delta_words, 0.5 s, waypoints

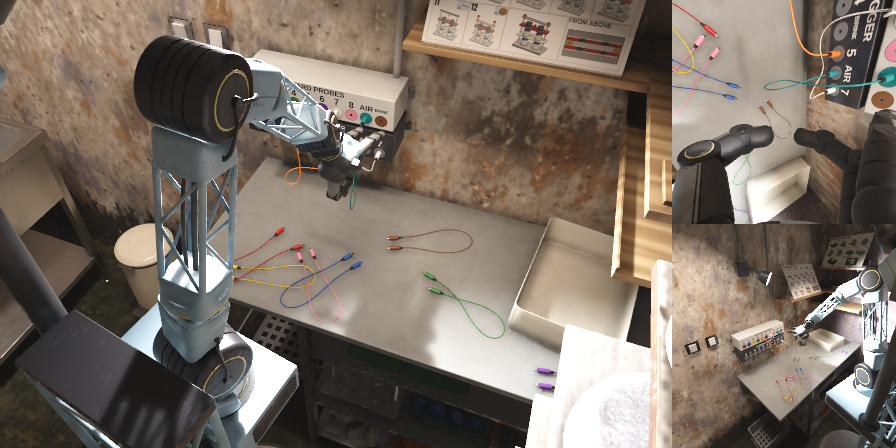R 25 914 1057, 27 84 46, 43 -54 72, 24, tips 0 -25 158, 30 119 162, 0 22 160, -30 124 157. Base. Camera 1239, -1 72 70, 100 2 0

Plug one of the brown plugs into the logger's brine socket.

R right 44 down 33 near 27 tipnear 5 cw 30 tipleft 8t500500500i500506494m500501500r500499501 B500500500
